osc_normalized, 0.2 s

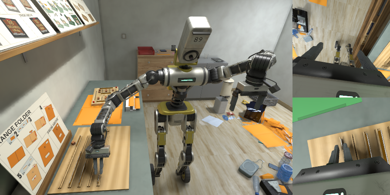R 500 -530 903, 49 0 -87, -1 -100 0, 15. L 464 155 1226, 0 0 -100, 0 -100 0, 110. Base. Camera 1030 -352 1603, -87 9 -48, 9 100 2

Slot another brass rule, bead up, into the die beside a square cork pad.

[0.000, -0.003, -0.012, 0.000, 0.000, 0.000, 0.73, 0.000, 0.000, 0.000, 0.000, 0.000, 0.000, -1.00, 0.000, 0.000, 0.000]
